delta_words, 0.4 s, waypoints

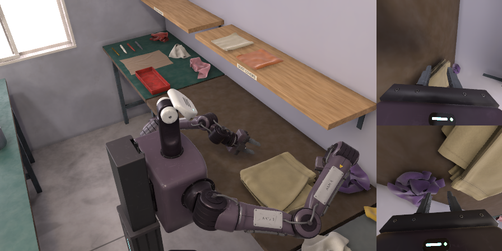R 508 1080 1085, 17 85 50, -95 0 31, 40. L 234 1088 1270, 82 56 16, 55 -83 11, 40. Base. Camera 1176, -4 59 80, 100 7 0

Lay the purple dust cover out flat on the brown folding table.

R down 6 away 6 tipaway 1 ccw 7 L right 0 tipaway 0 B500500500
